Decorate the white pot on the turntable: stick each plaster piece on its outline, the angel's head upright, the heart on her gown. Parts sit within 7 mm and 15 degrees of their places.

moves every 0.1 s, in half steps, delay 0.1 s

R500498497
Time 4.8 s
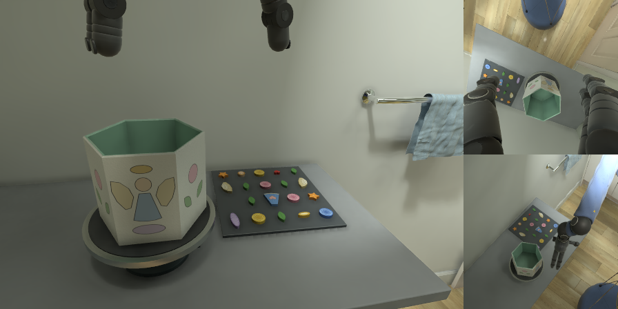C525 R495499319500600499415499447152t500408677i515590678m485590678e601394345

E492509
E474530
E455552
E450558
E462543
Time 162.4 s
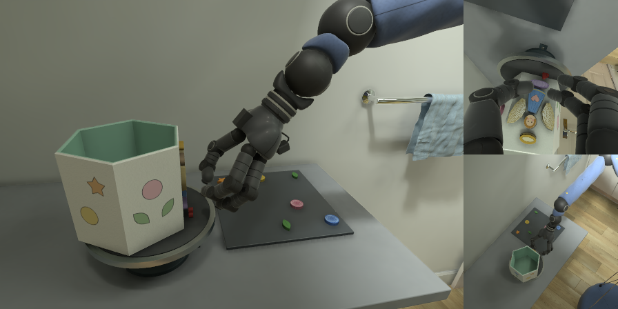C525 R492565358437577488533512406033t500476662i515540670m485523668e650464375

R489504495i500502501m500501501
R488502497m500501501
R488502497i500502501m500501501
R489502495m500501501
R490504493i500501501m500501501
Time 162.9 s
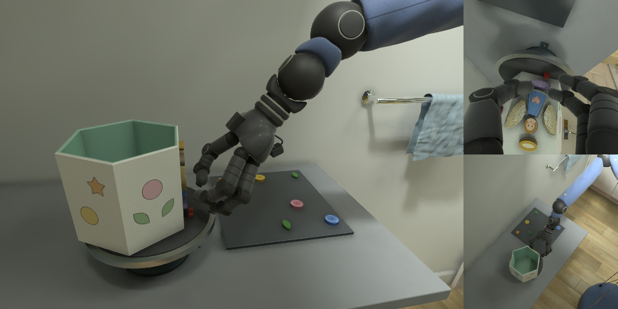C525 R490567358437577488533512406035t500476662i515542671m485525670e647465375

R491502496i500501501m500501501
R493500497i500501501m500501501
Rt500500501i500502501m500501501
Rt500499502i500502501m500501501
Rt500499503i500502501m500501501
Rt500491503i500500501m500501501
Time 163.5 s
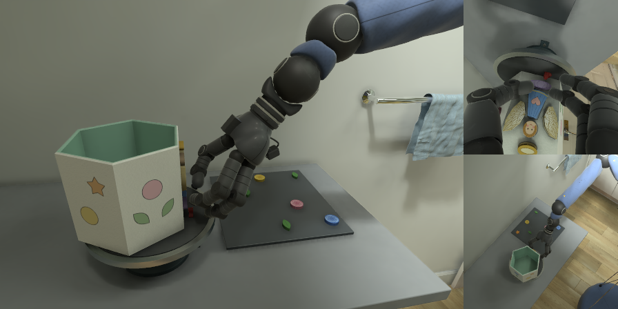C525 R488568358437577488533512406038t500476664i515545673m485527671e645466375

Rt500491504i500506501m500505502
Rt500491503i500502501
Rt500494503i500502501m500505501
Rt500495503i500501501m500503501
Rt500496502
Rt500495502i500502501m500502501
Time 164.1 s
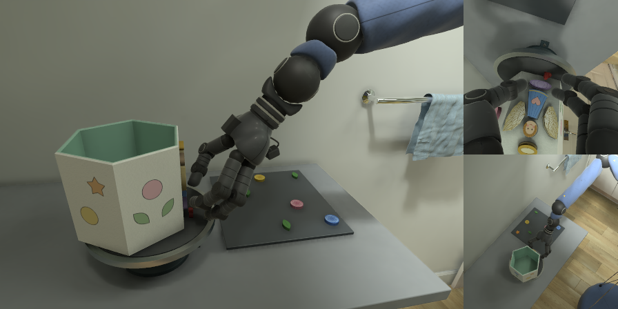C525 R488568358437577488533512406057t500462671i515549675m485533674e645466375

Rt500495502m500502501
Rt500496502i500502501m500502501
Rt500496502m500502501
Rt500496502i500502501
Rt500496502m500502501
Rt500496502i500502501
R499498497498500499500t500496501i500502501m500502501
R496500494t500496501
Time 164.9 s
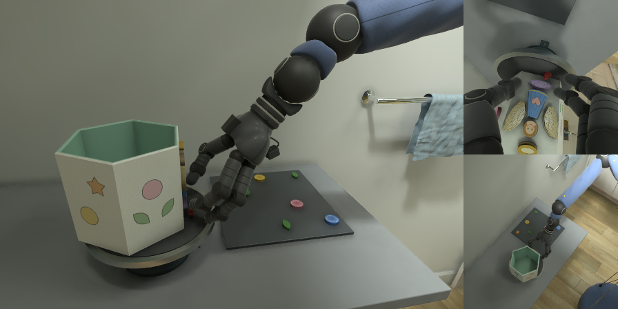C525 R488568358437577488533512406071t500452675i515554677m485537676e645466375

R492504494496502500500t500497501i500502501m500502501
R488504493494502499500i500502501
R488502493i500502501m500502501
R488500493498500499500i500502500
R485500494i500503500
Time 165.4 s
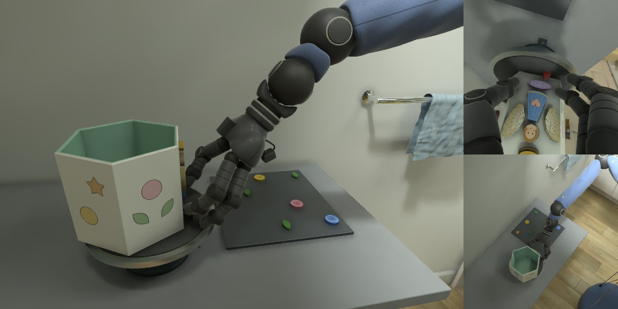C525 R486569357437577485532508406077t500448676i515557678m485539677e643467376

R484498493m500501501
R484498493
R489498495t500499501i500501501
R497498497i500501501m500500501
R509498495i500501501
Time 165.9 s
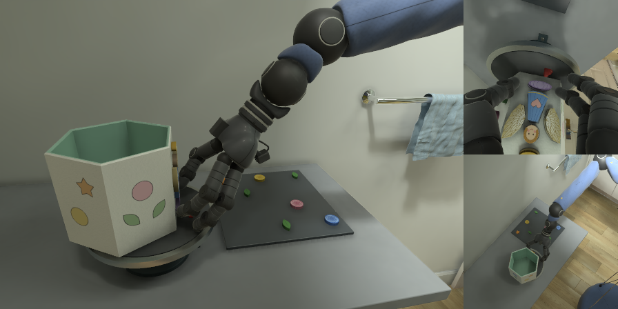C525 R483569356437577485532508406080t500448677i515560679m485540678e640468376

R516498494i500502500
R520498494t500500499i500503500m500500499
R518496495
R509496495
R502498496i500502501
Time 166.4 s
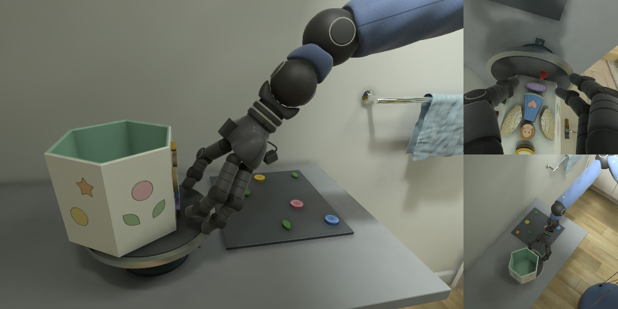C525 R487569355437576485532508406081t500447677i515563679m485540678e644468375

Rt500501500
Ri500502500
Rt500508500i500502500m500496501
Rt500504501i500503500m500497501
Rt500503501i500502500
Rt500503502i500502501m500497501
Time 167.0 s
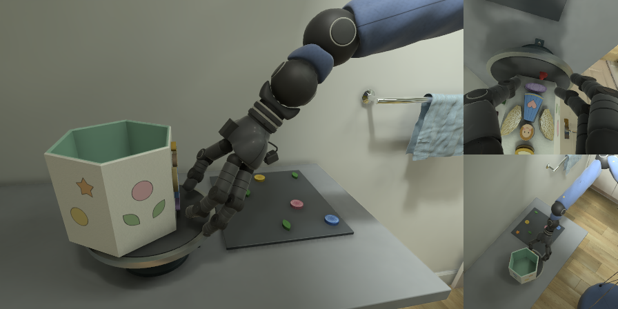C525 R487569355437576485532508406077t500453677i515566680m485538678e644468375

Rt500504501i500502500m500496500
Rt500505500i500502500m500496500
Rt500506500i500503500m500495500
Rt500506500i500502500m500496500
Rt500505500i500502500m500496500
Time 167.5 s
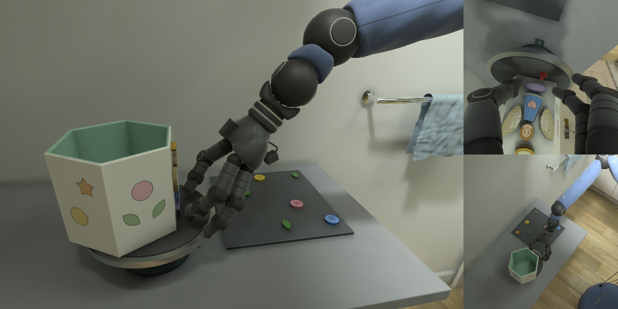C525 R487569355437576485532508406071t500458678i515570680m485533679e644468375

Rt500505500i500502500m500496500
Rt500505500m500496500
Rt500505500i500502500m500495500
Rt500505500i500502500m500495499
Rt500505500i500502500m500495499e497494501
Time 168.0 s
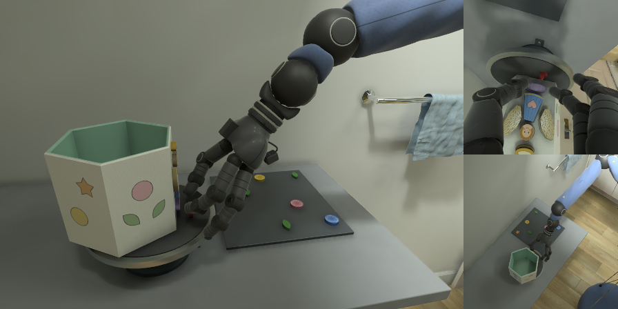C525 R487569355437576485532508406061t500466678i515572680m485527679e644468375

R500498500500494496500t500505500i500502500m500495499
R499498502497488492500t500505500i500502500
R497500501496486489500t500506500i500502500m500498500
R498500499497484488500t500506499i500502500
R497498501499484488500t500506499i500502500
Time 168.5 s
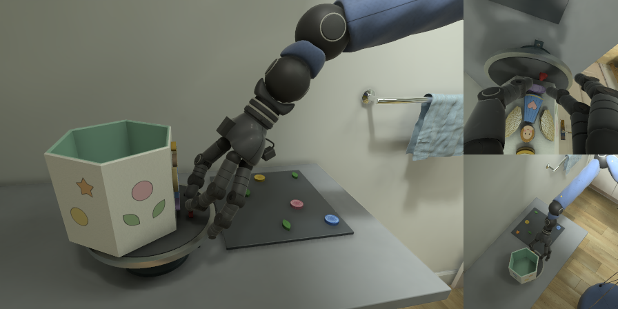C525 R487569356442579480538505408052t500474678i515576680m485521678e640465377

R496498500499484488500t500506499i500502500
R496498498497484488500t500505499i500502500
R497498501497484488500t500504500i500502500
R497498501497482488500t500503500i500502500
R497500501496482489500i500502500
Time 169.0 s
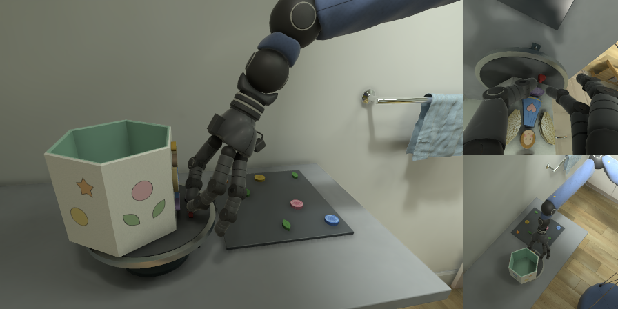C525 R487570356454583470552498414045t500482677i515579680m485521678e630460379

R497500501496484489500i500502500
R497498501496486489500i500502500
R498498499497488492500i500503500
R498500499498492495500
Ri500503499
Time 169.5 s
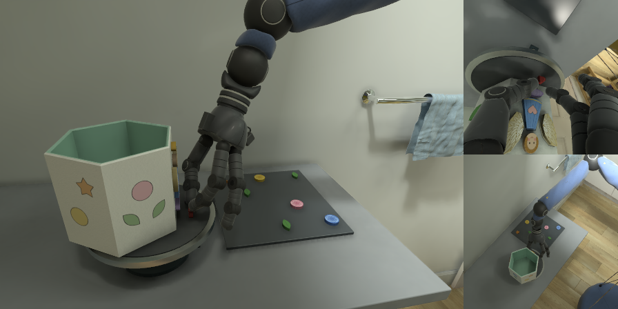C525 R487571357466585461562490423045t500484677i515583680m485521678e619456380

R499498497501498498500i500504499
R501498498
hold
Ri500503499
hold
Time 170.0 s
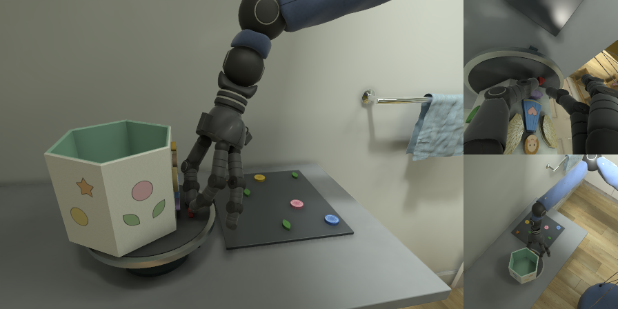C525 R487571357468586460564489424048t500484677i515590678m485521678e617456380

hold
R498502495501502498500
R496508494501504498500
R496510494501504498500
R499506493500504500500
R501502494
Rt500499500
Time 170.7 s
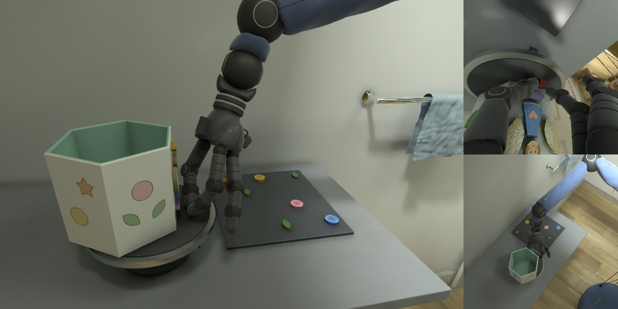C525 R486572357467586461562488422048t500485677i515590678m485521678e616457380

R500504496t500498500
hold
Rt500497501
hold
R502502496
R502500496
R501498498496498498500
R501498498
